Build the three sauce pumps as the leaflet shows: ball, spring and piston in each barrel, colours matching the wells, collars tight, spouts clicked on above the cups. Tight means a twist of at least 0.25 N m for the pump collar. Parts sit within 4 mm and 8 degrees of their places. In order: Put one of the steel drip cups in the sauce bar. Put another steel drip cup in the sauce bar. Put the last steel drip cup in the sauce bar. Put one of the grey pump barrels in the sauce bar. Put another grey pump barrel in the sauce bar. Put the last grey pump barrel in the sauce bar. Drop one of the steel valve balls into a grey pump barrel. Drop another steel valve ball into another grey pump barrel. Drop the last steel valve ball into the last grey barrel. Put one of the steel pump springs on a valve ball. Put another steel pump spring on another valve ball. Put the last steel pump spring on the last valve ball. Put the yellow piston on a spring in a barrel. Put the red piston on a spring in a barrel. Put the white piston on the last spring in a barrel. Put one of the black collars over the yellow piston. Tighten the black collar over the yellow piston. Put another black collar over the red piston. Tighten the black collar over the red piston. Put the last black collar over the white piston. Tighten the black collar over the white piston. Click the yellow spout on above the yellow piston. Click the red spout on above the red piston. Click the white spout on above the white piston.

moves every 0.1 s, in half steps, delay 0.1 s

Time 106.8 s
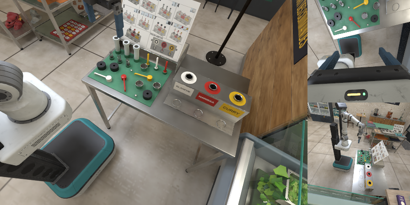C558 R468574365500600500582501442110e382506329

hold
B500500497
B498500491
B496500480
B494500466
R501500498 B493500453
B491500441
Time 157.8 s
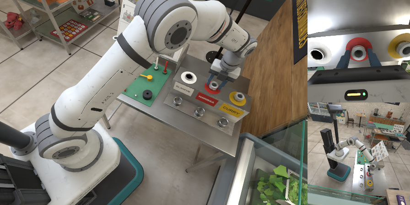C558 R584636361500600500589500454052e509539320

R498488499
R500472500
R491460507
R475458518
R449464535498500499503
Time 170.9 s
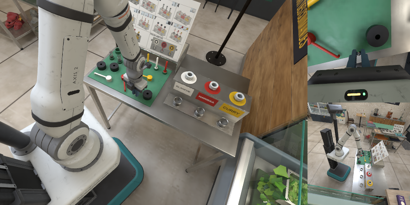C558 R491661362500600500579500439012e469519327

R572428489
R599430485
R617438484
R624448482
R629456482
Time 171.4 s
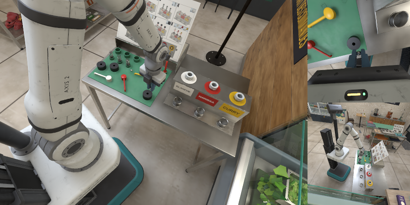C558 R515645359499600500579501439012e473515315

R631460481
R631462481
R631466481
R633468482
R633470482
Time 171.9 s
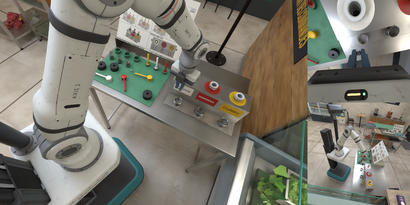C558 R548636355499600500580501439012e486520313

R633470482
R633472482
R633474482
R633476482
R634478480
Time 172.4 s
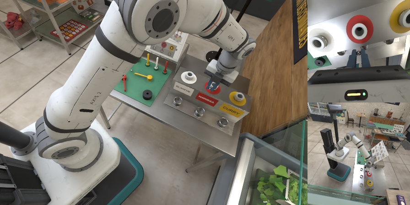C558 R582629351499600500580501440012e505532314

R633482482
R622492484
R605500487
R574510490
R544518494
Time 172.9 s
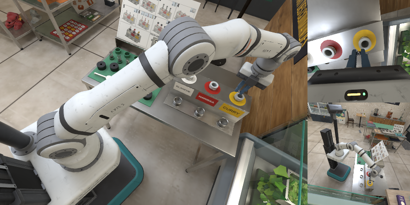C558 R610627347499600500580501440012e523553314

R518514499
hold
hold
hold
hold
R498506499
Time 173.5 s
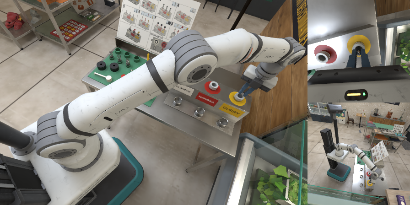C558 R612629347500600500580500440012e525556315

R498512499
R498516499
R498516499500500500512
hold
hold
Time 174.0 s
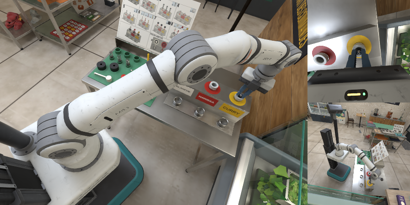C558 R611632347500600500580500440022e525556315

hold
R500498500
R497486501
R487472505
R460466518
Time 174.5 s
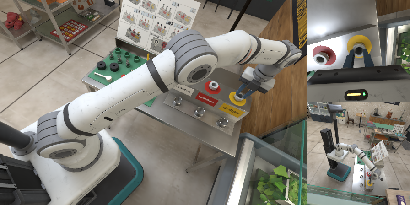C558 R611630347500600500580500440024e524555315

R432470532500498500504
R405478547500494500500
R389488553500490500500
R379496556500488500500
R379500556499484502500
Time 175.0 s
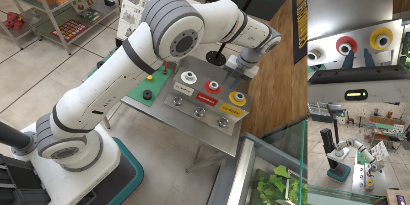C558 R587626358501600500583500444028e508537317

R379504556499484502500
R380506558500482500500
R378508558500484500500
R381508557500482500500
R381512557501484503500
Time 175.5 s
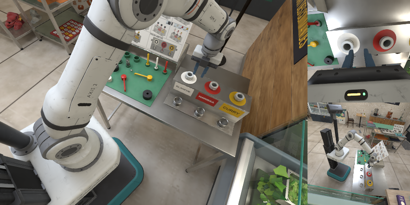C558 R557627372501600500590499457028e491526321

R381514557501484503500
R381516557499484502500
R381516557500482500500
R381520557500482500500
R382522555502484501500
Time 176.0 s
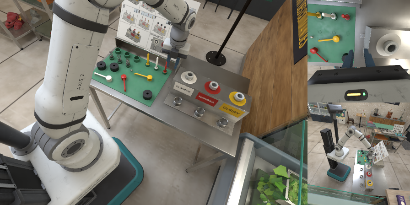C558 R527631386501600500596499471028e477521326

R384528556501484503500
R386532556501484503500
R386540556499484502500
R389548553500486500500
R394558551502490501500
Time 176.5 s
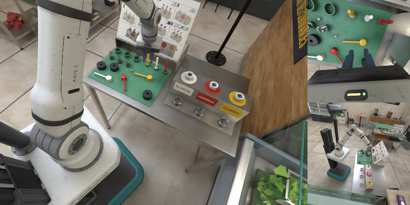C558 R498640399501600499599499484028e467522334

R402568548502494501500
R422578537501496503500
R445582527
R472568514
R486548507
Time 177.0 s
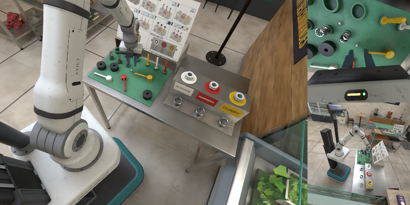C558 R480659408500600500599500487028e463530348

R495524502
R500508500500500500500
hold
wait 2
R501514498
R502530496
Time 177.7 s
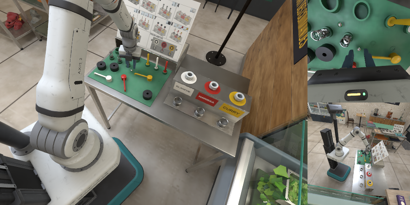C558 R480662408500600500599500487028e463532350

R502538496
R500532500500500500472
R500520500
hold
hold
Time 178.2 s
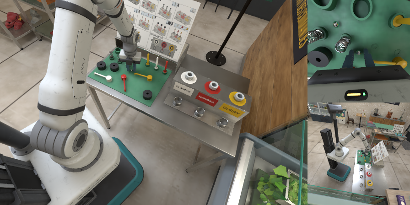C558 R480669408500600500599500487018e464536353

hold
hold
R500496500
R500478500
R503454499
R510428496
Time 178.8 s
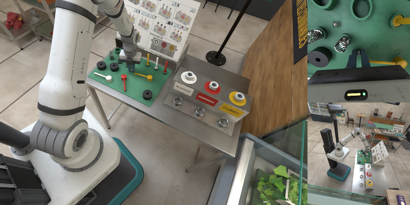C558 R480667408500600500599500487012e464533351

R524412488
R549408477
R571412465
R591424458
R602436454
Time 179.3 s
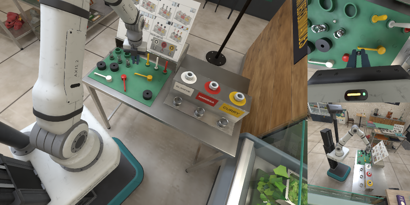C558 R491645402500600500599500487012e466523336

R608450450
R613458447
R616464446
R616468446
R616474446
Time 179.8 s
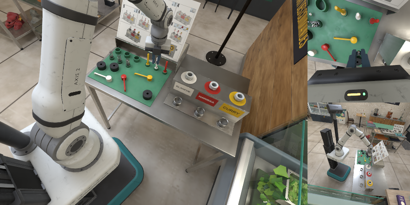C558 R519634390499600500599501487012e476521327

R616476444
R618480445
R618480445
R618482445
R618482445
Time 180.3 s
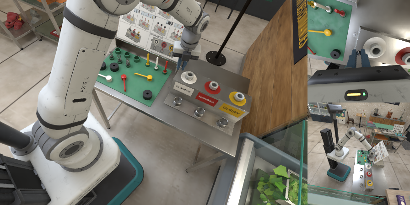C558 R549628377499600500599501487012e489525322

R618486445
R616492446
R604500452
R589506459
R562514472
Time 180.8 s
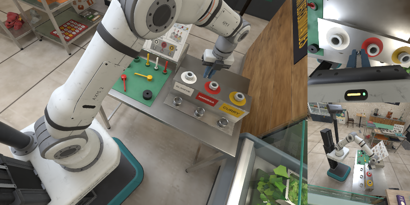C558 R577626364499600500599501487012e504534319

R536520482
R513516495
hold
R500500500
hold
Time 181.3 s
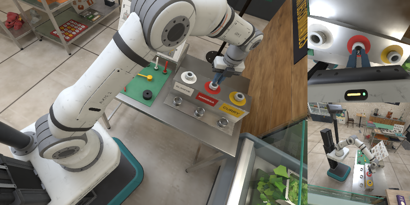C558 R584629361500600500599500487012e507537319

hold
R500506500
R500512500
R498518499
R498516499500500500512
hold
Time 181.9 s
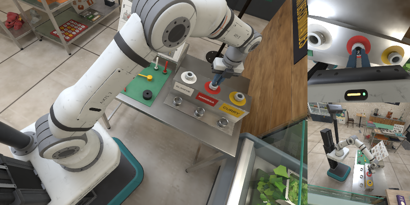C558 R584632361500600500599500487012e508538319

hold
hold
hold
hold
R499498502
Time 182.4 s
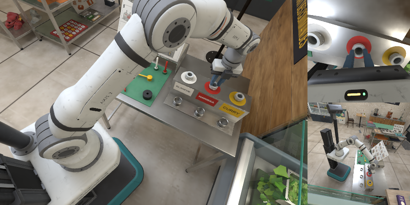C558 R584632361500600500599500487024e508538319

R497486503
R489472506
R466466520
R440472536500502500504
R413484553500504500500
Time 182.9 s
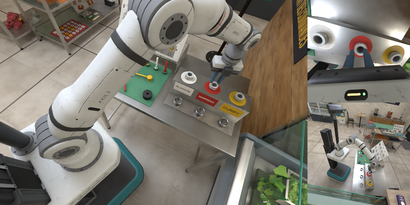C558 R580628363500600500599500487024e503533320

R396494563500508500500
R387504568500510500500
R387508568500512500500
R388510566499512502500
R389512569499512502500
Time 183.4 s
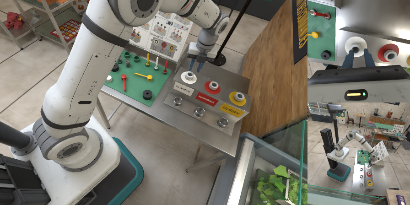C558 R553627379501600500598499479028e488526325

R389514569500512500500
R389516569502512501500
R388516566502512501500
R390520567501512503500
R390522567500512500500
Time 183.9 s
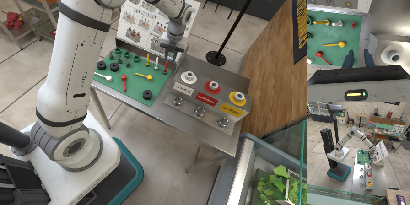C558 R525631396501600500595499469028e476524332

R390526567502512501500
R392528568502512501500
R392532568501510503500
R394538566499510502500
R395544565500510500500
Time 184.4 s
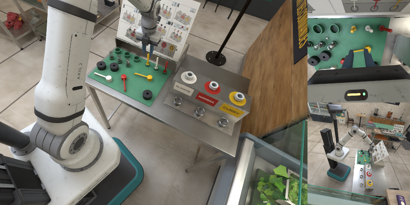C558 R497638413500600500591500460028e467528343

R398554562502508501500
R404564558502506501500
R424572546
R445574533
R470562520
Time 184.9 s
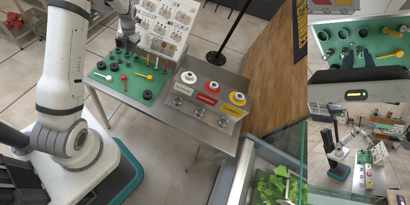C558 R474654426501600499589499454028e459537356

R485546509
R497524503
hold
hold
hold
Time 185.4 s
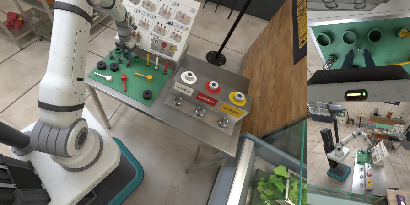C558 R471662428500600500589500455028e458541359

hold
R499514497500502500500
R500530496
R499538497
R500534500500500500472
R500520500
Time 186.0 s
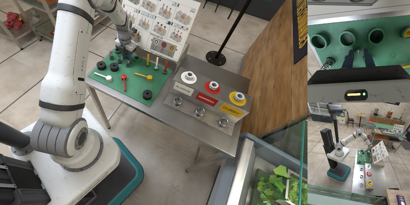C558 R471668427500600500589500454025e459544362

hold
hold
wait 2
R500496500
R500478500
R501454498
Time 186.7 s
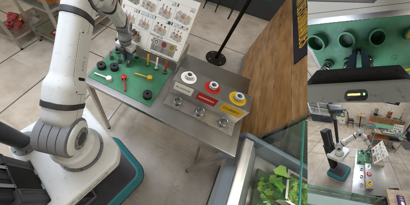C558 R471669427500600500589500454012e459544362

R507424494
R518402488
R538394477
R557400463
R577414450
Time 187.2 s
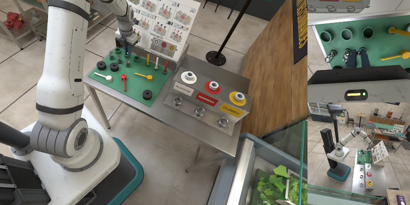C558 R477648424500600500589500454012e460531350

R589428442
R598444437
R601456434
R605466431
R607472430
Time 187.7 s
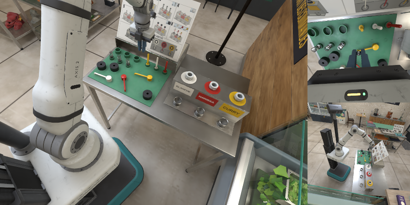C558 R500632410500600500589500454012e468524336

R609478431
R609484431
R609490431
R609492431
R609494431
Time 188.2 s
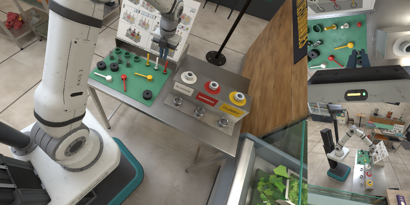C558 R528628392500600500589501454012e479523327

R607498430
R599502435
R586504445
R561508463
R539510475
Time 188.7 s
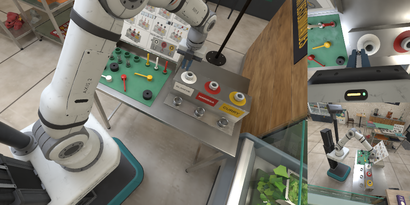C558 R552628377500600500589500454012e490526323

R518508488
hold
hold
hold
hold
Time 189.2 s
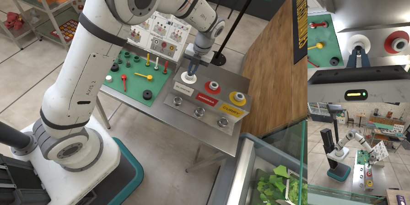C558 R556629374500600500589500454012e491527323

R499506502
R499512502
R499516502
R500514500500500500512
R500508500
